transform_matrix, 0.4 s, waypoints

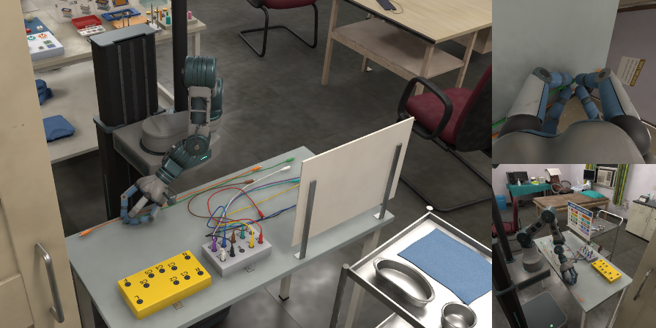R 247 -249 23, -5 -77 -64, -73 -41 54, 15, tips 0 -18 156, 16 0 156, 0 16 156, -18 0 156. Base. Camera 1520 -892 1289, -60 53 -60, 63 77 5
matrix: 0.676 -0.735 -0.051 0.247 -0.499 -0.405 -0.766 -0.249 0.542 0.543 -0.641 0.023; gripper: 0.015; thumb: 0.000 -0.018 0.156; index: 0.016 0.000 0.156; middle: 0.000 0.016 0.156; ring: -0.018 0.000 0.156
base: 0.000 0.000 0.000

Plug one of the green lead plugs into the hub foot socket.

matrix: 0.677 -0.734 -0.054 0.247 -0.501 -0.406 -0.764 -0.248 0.539 0.544 -0.643 0.037; middle: 0.000 0.015 0.155; ring: -0.017 0.000 0.155
